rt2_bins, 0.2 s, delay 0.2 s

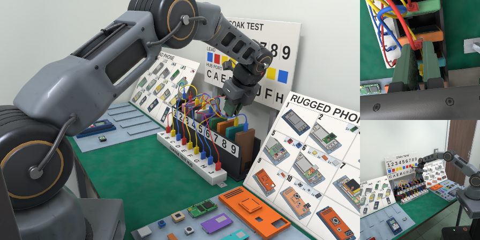R 554 -363 992, 33 21 -92, 55 -83 1, 11. Base. Camera -269 -231 1307, 92 3 -39, 3 -100 0

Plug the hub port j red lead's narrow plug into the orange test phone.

0 128 128 125 128 128 128 254 128 128 128
